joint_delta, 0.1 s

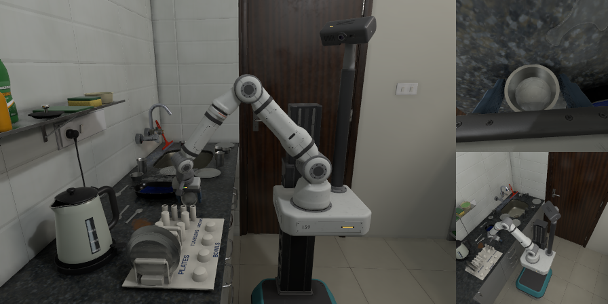R joints 87 35 108 -36 45 -57, -2 -510 864, -41 1 -91, -4 -100 0, 79. Torso joints 468. Base. Camera 1129 -304 1419, -96 -3 -29, -3 100 -2

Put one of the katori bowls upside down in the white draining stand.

R560480503683445302500 B500500500
